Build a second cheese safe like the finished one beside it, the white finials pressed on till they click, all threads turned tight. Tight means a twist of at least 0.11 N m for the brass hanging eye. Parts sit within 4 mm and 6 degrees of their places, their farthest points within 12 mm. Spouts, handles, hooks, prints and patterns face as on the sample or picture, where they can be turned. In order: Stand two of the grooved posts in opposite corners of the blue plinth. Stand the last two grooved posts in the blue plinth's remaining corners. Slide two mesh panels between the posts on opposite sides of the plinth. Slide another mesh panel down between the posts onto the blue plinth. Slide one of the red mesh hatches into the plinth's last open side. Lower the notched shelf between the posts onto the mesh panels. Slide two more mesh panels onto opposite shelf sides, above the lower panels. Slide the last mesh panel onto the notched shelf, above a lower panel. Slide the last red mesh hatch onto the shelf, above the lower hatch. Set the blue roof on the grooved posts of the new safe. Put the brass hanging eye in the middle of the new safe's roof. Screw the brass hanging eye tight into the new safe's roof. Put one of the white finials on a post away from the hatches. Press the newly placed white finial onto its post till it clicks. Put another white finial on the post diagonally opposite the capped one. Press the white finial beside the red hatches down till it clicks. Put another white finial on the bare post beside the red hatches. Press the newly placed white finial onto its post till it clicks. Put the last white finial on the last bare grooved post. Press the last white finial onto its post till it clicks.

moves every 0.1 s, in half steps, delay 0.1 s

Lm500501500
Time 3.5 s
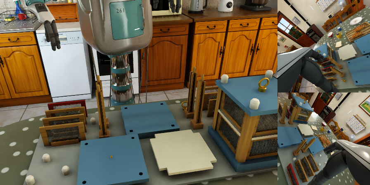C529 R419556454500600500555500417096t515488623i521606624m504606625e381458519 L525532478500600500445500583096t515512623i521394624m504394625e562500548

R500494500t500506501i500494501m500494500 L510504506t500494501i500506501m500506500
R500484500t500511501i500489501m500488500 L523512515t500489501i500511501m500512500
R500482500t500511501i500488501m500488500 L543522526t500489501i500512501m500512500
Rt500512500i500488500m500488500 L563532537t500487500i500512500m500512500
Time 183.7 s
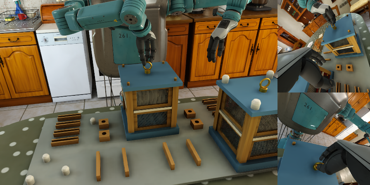C529 R505575447500600501542499591012t515533625i521560625m504560625e439537457 L575576461500600500565500576061t515491625i521416626m504416625e622529543

R499516503497594502500
R500506504498604501500
R505502504500606500500
R506500503500606500500
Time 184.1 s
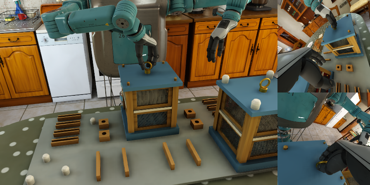C529 R506579447499600499580501559013t515533625i521560625m504561626e424540457 L574576461500600500565500576061t515491625i521416626m504416625e621529543

R506500503499602498500
R505500501499596498500m500499499
R505500501499592498500t501501499m500498499
R505500501500592500500e509480499
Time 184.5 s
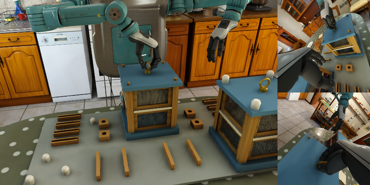C529 R507579448499600500599501489013t514532625i521560625m504561626e412534459 L575576461500600500565500576061t515491625i521416626m504416625e622529543

R506500499500594500500t501502499
R505500497499598498500t501501500m500499500
R504498495499604498500t501505499i500498500
R503498494500606500500t501510498i500495499m500497499
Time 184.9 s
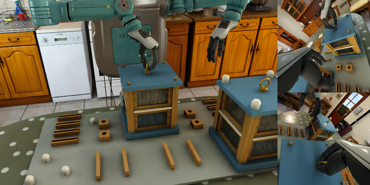C529 R508579448499600500570501429013t515533624i521560625m504561625e418530458 L575576461500600500565500576061t515491625i521416626m504416625e621529543

R503500494498606501500t502513496i500493498m500495498e596474502
R501500495498606501500t501510497i500495498m500496498e600474508
R499500494499606503500t501505498i500498499m500498499e602460519
R499498494501608502500t501500500i500501500e594458526
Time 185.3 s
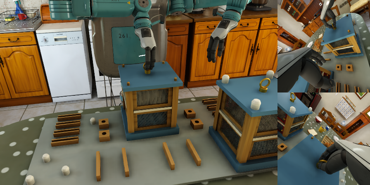C529 R508579447500600500501500400002t515540623i521555624m504557624e436526458 L575576461500600500565500576061t515491625i521416626m504416625e622529543

R497498495498594501500t501498501i500502501m500501501
R499498498498554501500i500503501
Rt500498501
hold
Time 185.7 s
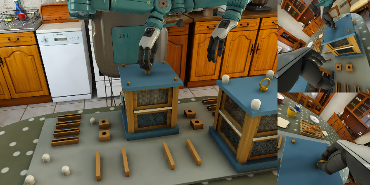C529 R508578446500600500442500419005t515538623i521557624m504558625e451522462 L575576461500600500565500576061t515491625i521416626m504416625e621529543

R500502500500500500500
R500496500500488500500e491486501
R500482500500450500500t501499500e463456503
R500470500500416500500i500501500m500502500e429448498
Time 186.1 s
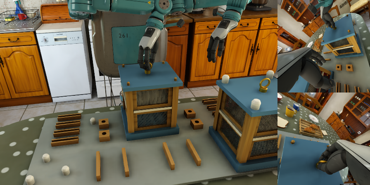C529 R508578445500600500448500414007t515536624i521558625m504558625e448518462 L575576461500600500565500576061t515491625i521416626m504416625e622529543

R499466503502402499500t500497501i500502501m500502501e413474491
R500472504502398499500e404502487
R500484504502398499500e406512490
R499496505500398500500
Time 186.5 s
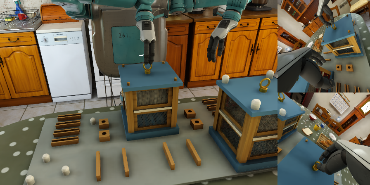C529 R508572446500600500508500400011t515534625i521560625m504560625e434514461 L575576461500600500565500576061t515491625i521416626m504416625e622529543

R496498505500398500500
R496502505502400499500
R497500502502404499500
R496500500502406499500
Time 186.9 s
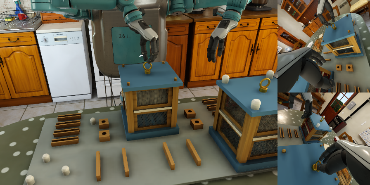C529 R508571447500600500580500439012t515533625i521560626m504560626e414523460 L575576461500600500565500576061t515491625i521416626m504416625e622529543

R496500500500408500500
R496500500500408500500
R495500499500404500500e524542490
R496502500500400500500
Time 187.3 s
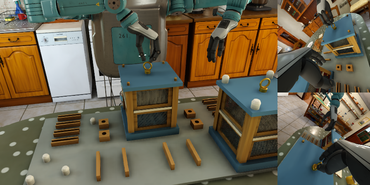C529 R507571447499600500600501494012t515533625i521560626m504560626e413529459 L575576461500600500565500576061t515491625i521416626m504416625e622529543

R496502500500396500500
R496504498500396500500e585518491
R498518497500398500500e594504498
R498534497500404500500e595504504
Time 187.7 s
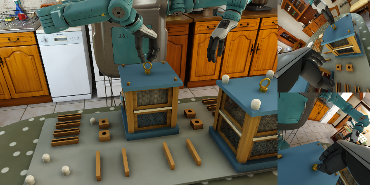C529 R506572447500600500578500563012t515533625i521560626m504560626e426536457 L575576461500600500565500576061t515491625i521416626m504416625e622529543

R497536499500464500500e533510501
R501528502498544501500e456522496
R499516503497590502500e408514498
R502504503498602501500e409496503
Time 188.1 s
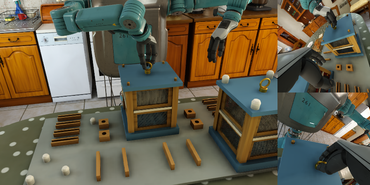C529 R506579447500600500567500574012t515533625i521560626m504560626e427539457 L575576461500600500565500576061t515491625i521416626m504416625e622529543

R505500504500604500500
R506500503500602500500t501500499m500499499
R504500502499598498500t501501499
R504500502499592498500m500499499
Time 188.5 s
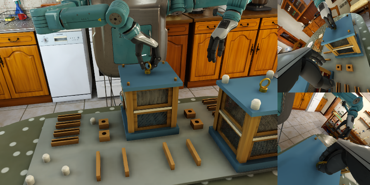C529 R507579448499600500600501509013t515532625i521560626m504561626e413534458 L575576461500600500565500576061t515491625i521416626m504416625e622529543

R505498501499590498500m500498499e495440508
R506498499500588500500
R504500500500588500500
R505500497499594498500
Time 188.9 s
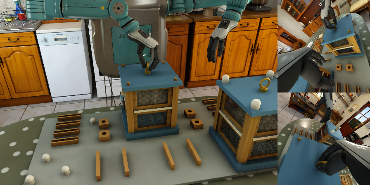C529 R507579448499600500589501453013t515533624i521560626m504561625e413525459 L575576461500600500565500576061t515491625i521416626m504416625e622529543

R504500495499600498500t501501500m500497499e568474497
R503498494500602500500
R501498495500602500500
R501500495498602501500t501502500e595492507
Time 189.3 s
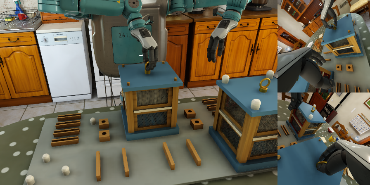C529 R508579447500600500528501404013t515533624i521560626m504561625e432520459 L575576461500600500565500576061t515491625i521416626m504416625e621529543

R500500496498602501500
R498498497498602501500
R498500497498592501500
R499500498498556501500
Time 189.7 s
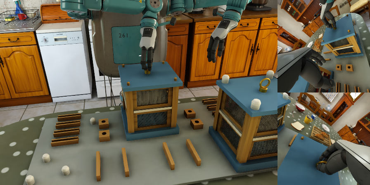C529 R508579446500600500464500407012t516533624i521560626m504560625e446521461 L575576461500600500565500576061t515491625i521416626m504416625e621529543

R500500500500520500500
R498500501t500501500
hold
Rm500499500
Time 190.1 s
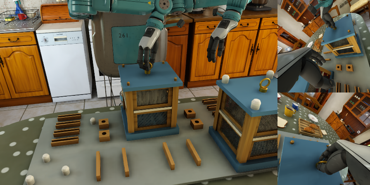C529 R508579446500600500441500419011t516534624i521560626m504560625e451522462 L575576461500600500565500576061t515491625i521416626m504416625e621529543

R500496500500490500500
R502482499500452500500e464460498
R502470499500416500500t500499500e432452496
R499466503500398500500m500501500
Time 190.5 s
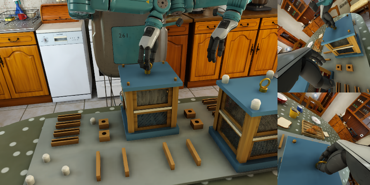C529 R508577445500600500454500411010t516534624i521560626m504559625e448519462 L575576461500600500565500576061t515491625i521416626m504416625e622529543

R499470505502394499500
R499484505502394499500
R499494505502396499500
R496500505502396499500
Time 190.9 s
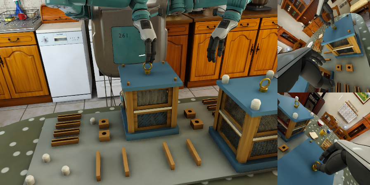C529 R508571447500600500538500407012t515533625i521560626m504560625e424518460 L575576461500600500565500576061t515491625i521416626m504416625e622529543

R496502505502396499500
R495502503500400500500
R496500500500402500500
R496500500502404499500
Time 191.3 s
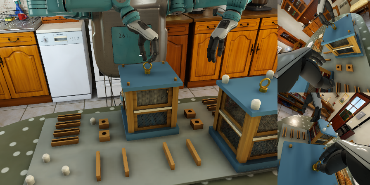C529 R507571448499600499591500457012t515533625i521560626m504560625e412526459 L575576461500600500565500576061t515491625i521416626m504416625e622529543

R496500500502404499500
R495500499500400500500
R495500499500396500500e556530488
R496502498500394500500
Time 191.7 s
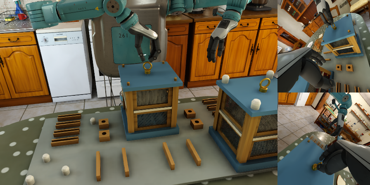C529 R506571447500600500598500518012t515533625i521560626m504560625e415534458 L575576461500600500565500576061t515491625i521416626m504416625e622529543

R496504498500394500500e594508494
R496516498500394500500
R498532497500396500500e607500509
R500536500498454501500
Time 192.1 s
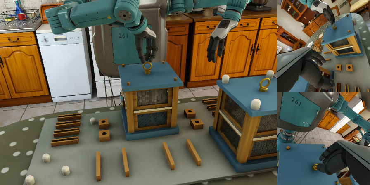C529 R505574447500600500550499587012t515533625i521560626m504560625e439537457 L575576461500600500565500576061t515491625i521416626m504416625e622529543

R501528502497538502500
R499518503497590502500
R500506504500606500500
R505500504500608500500
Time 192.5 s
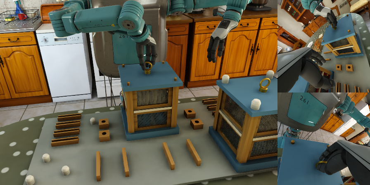C529 R505579447499600499572501570012t515533625i521560626m504561625e425539457 L574576461500600500565500576061t515491625i521416626m504416625e621529543

R506502503500606500500
R506500503499602498500t500501500
R504500502499594498500m500499500
R505500501500590500500e483452507
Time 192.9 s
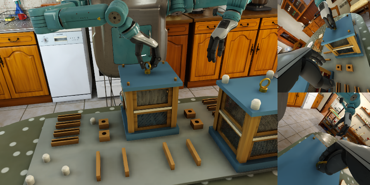C529 R506579448499600499600501510013t515533625i521560626m504561625e414536458 L575576461500600500565500576061t515491625i521416626m504416625e622529543

R504500500500588500500e503446505
R504500500499588498500t500501499
R505502497499596498500
R504500495500602500500m500498500e567474495
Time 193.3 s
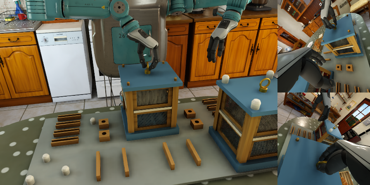C529 R507579448499600500580500441013t515533624i521560626m504561625e417525459 L575576461500600500565500576061t515491625i521416626m504416625e622529543

R504500495500606500500
R503500494499606498500e592478502
R501500495499606498500
R499500494500606500500
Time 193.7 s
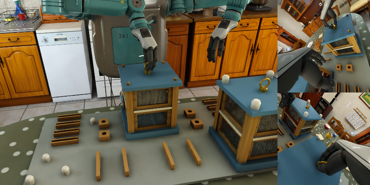C529 R508579447500600500516500401012t515533624i521560626m504560626e435520459 L575576461500600500565500576061t515491625i521416626m504416625e621529543

R499500494498606501500t501501500e595498516
R498500497498600501500
R499500498498566501500t501501501m500499499
R500500500500526500500
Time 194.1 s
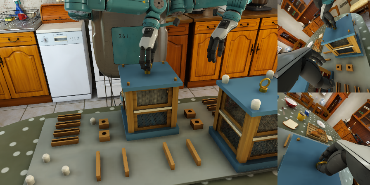C529 R508579446500600500446500416012t515533624i521560626m504560626e451522462 L575576461500600500565500576061t515491625i521416626m504416625e622529542

hold
R498500501500500500500t501501500m499499499
R500500500
hold
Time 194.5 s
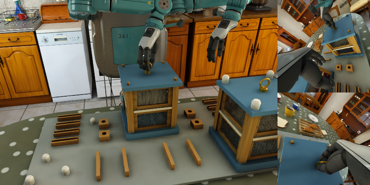C529 R508579446500600500442500419012t515533625i521560626m504560625e451522462 L575576461500600500565500576061t515491625i521416626m504416625e622529543

hold
R500484500500456500500t500501499e469456502 Le500500500
R500468500500414500500m501500500e436438501
R498462504500396500500e409468491
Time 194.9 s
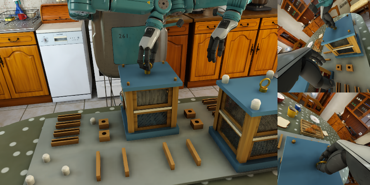C529 R508578445500600500452500412011t515534625i521560626m503560625e449519462 L575576461500600500565500576061t515491625i521416626m504416625e622529543

R499470505502394499500e400498487
R500484504502394499500t500499501e402510491
R500494504502396499500
R497498506502396499500
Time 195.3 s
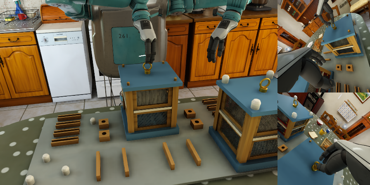C529 R508572446500600500527500404011t516534624i521560626m504560625e429515460 L575576461500600500565500576061t515491625i521416626m504416625e622530543

R496500505502394499500
R495502503502400499500
R496502500502406499500e465534500
R496500500500408500500
